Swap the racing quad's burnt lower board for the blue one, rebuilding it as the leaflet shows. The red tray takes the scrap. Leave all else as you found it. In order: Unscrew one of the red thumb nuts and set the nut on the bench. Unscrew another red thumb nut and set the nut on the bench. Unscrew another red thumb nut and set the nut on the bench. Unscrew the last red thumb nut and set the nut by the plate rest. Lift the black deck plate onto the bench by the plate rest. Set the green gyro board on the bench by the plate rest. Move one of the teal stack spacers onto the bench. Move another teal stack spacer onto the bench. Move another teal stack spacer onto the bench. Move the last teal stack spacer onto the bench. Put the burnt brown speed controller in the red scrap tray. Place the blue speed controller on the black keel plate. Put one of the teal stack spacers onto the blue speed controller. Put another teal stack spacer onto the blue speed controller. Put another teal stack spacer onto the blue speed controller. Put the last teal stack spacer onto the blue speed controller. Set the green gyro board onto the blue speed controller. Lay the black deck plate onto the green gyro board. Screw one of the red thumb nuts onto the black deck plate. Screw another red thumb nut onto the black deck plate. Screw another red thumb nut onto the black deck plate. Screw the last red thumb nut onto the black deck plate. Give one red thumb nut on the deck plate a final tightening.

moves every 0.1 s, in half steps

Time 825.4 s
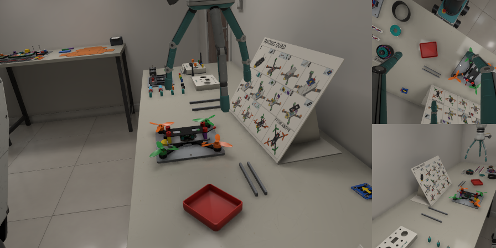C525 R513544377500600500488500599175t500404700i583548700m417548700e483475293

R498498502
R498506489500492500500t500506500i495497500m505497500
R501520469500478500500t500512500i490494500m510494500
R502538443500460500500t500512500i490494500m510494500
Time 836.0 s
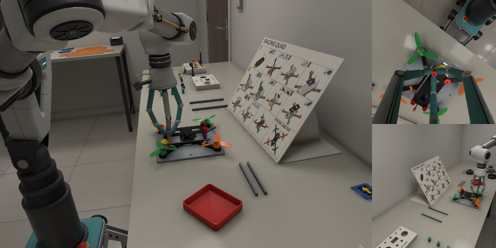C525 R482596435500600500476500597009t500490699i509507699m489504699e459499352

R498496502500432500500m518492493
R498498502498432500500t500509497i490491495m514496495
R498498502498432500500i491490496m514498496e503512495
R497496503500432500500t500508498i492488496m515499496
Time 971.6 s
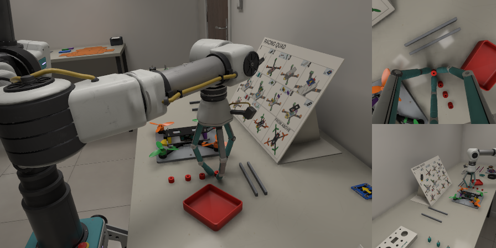C525 R515607395500600500425500434018t500484699i513507699m487507699e453535331

Ri502501500m496503500
Ri502501500
R498484502
R498462502m499500501
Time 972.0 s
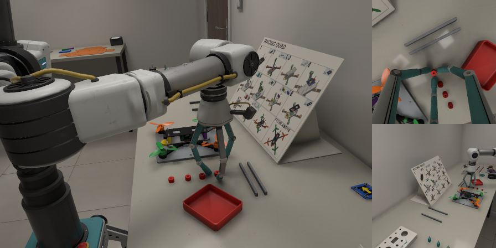C525 R515607395500600500425500434023t500483699i515508699m483510699e453535331

R498452502
R498464502t500499500m501499500
hold
hold
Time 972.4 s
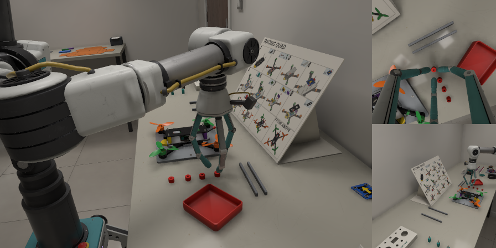C525 R515601395500600500425501434023t500483699i516509699m483510700e453533331

hold
R496472507500494500500t500494501i505503500m496503500
R492452517500486500500t500488501i510506500m491505500
R482442545498470500500t500486500i512507500m488507500
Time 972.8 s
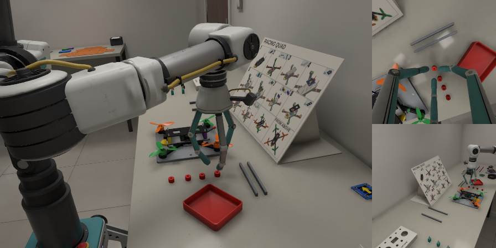C525 R514597396500600501427501432035t500476700i520511700m480512700e453532331

R470450573498456502500
R461464596498446502500i504503500e538478543
R456476607498442502500
R453482611496440501500
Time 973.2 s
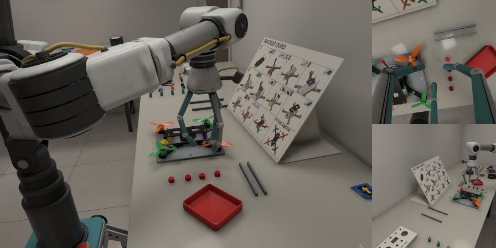C525 R509591410500600499449499414054t500467699i529517700m471517700e459528338

R453484613496440501500
R453484613496438501500
R453486613498440502500
R456488609498442502500
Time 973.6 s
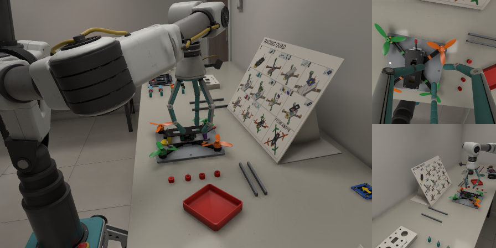C525 R501588429500600497483497402054t500467699i529517700m471517700e468526350

R457492601498446502500e539488574
R466504583498458500500
R475514560498470500500
R485516533
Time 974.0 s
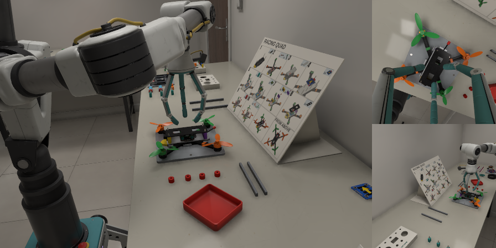C525 R495589444501600495510495401054t500467699i529517700m471517700e473524362

hold
hold
hold
hold
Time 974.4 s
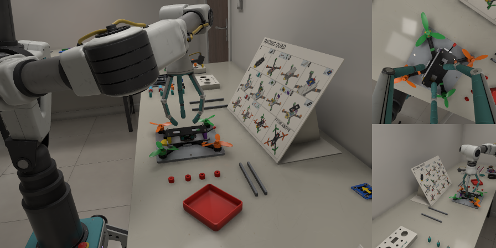C525 R495590445501600495513495401054t500467699i529517700m471517700e474525363

R500512502
R500524502
R500532502
R499530504
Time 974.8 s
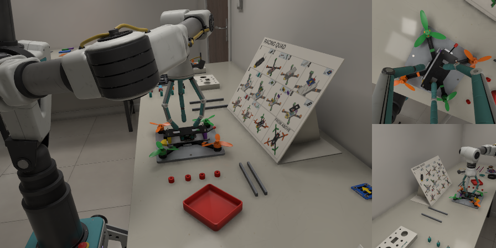C525 R495594445501600495513495401054t500467699i529517700m471517700e474526363

R497520503
hold
hold
hold
Rt500502500i498498500m503498500
